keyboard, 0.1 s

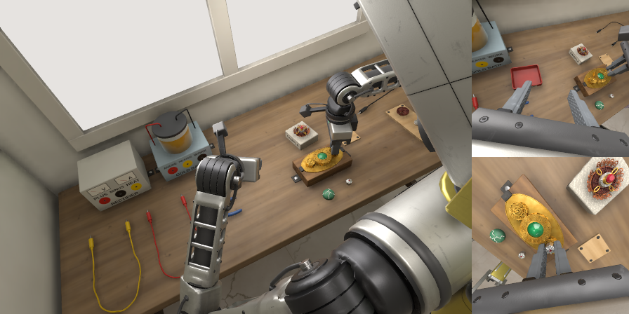R 177 668 550, 0 100 0, 5 0 100, 15. L -72 563 444, 14 72 68, 98 -1 -20, 66. Base. Camera 737, -12 77 63, 99 16 0

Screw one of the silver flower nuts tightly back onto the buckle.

R> e13 x15
